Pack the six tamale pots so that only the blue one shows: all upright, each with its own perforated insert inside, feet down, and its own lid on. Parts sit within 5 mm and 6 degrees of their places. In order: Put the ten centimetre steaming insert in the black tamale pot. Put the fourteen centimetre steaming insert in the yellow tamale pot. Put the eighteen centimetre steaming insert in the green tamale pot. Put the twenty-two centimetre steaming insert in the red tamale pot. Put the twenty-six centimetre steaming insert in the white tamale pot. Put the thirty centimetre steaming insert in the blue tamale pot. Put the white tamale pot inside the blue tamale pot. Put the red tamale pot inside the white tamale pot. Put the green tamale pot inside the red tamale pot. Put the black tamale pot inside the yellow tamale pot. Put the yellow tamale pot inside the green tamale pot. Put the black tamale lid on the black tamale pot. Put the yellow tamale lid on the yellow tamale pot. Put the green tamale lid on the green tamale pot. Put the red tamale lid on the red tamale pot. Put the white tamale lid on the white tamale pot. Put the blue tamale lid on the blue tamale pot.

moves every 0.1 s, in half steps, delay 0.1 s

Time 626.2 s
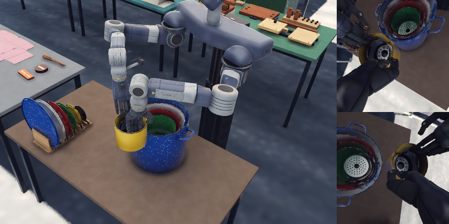C540 R459730545475584549538555425026t551587577i521628612m504628619r487629612l470609599e445682611 L487730488522585452536447424023t551414577i522375614m504376621r486377615l470392599e558677479

R509476612510492505500e493484583 L550476582490484495500e508470506
R516488608510492505500e497488579 L558486583490486495500e514472503
R523500604508492503500e500498576 L568500579492486494500e507502496
R531510600508492503500e502504572 L572512575493484496500e507514493
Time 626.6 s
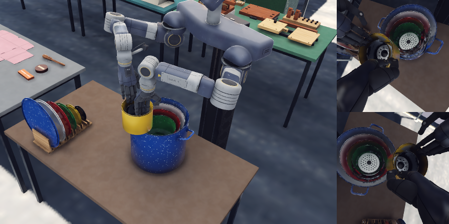C540 R463726564471584546543555428027t551586577i521628612m504629619r487629612l470609599e443679629 L496725510526584452542446427024t551414577i522375614m504376621r486377615l470392599e559672480

R538522593508494503500e504510562 L578524569493484496500e510506496
R544532588507494504500e505514555 L584534564492486494500e509500497
R547546579507494504500e504520545 L586548557492488494500e507500499
R547560571508494506500e503524533 L583560548493488493500m499514505
